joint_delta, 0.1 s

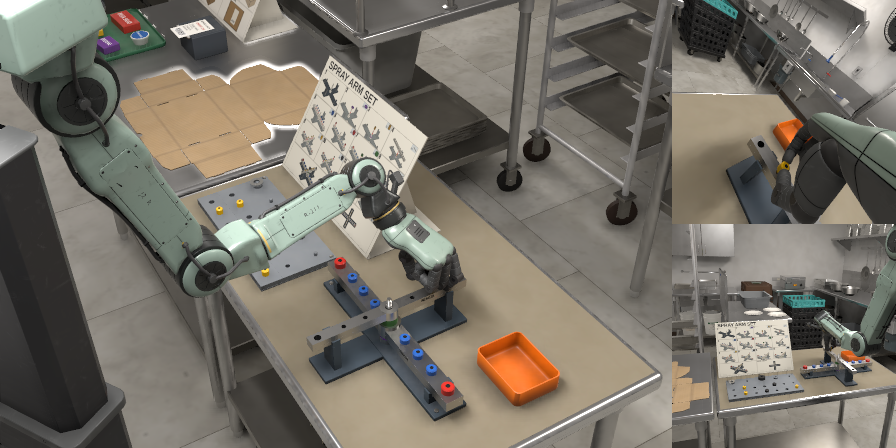R joints 26 14 86 -38 -83 66, 525 -347 101, 0 -7 -100, -5 -100 7, 2, tips 22 41 128, 24 70 130, 8 54 76, -13 52 68. Torso joints 829. Base. Camera -636 -864 1265, 66 42 -62, 50 -86 -4

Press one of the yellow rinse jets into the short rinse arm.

R500501490500508506498t502513494i502489494m500500500r500500500 B500500500
